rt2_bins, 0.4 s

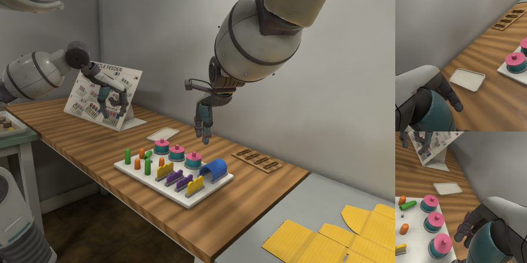R 398 -423 156, 1 0 -100, 84 54 1, 32, tips 21 32 153, 34 84 155, 8 84 155. L 475 -2 129, 1 1 -100, -84 54 0, 22, tips 21 -29 153, 22 -87 155, 8 -54 93. Base. Camera -370 -705 473, 87 35 -35, 40 -91 8

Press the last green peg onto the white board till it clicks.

0 128 127 128 128 128 128 189 128 128 128 128 128 128 128 128 128 115 84 120 129 128 86 232 129 125 127 129 135 127 128 128 127 128 128 128
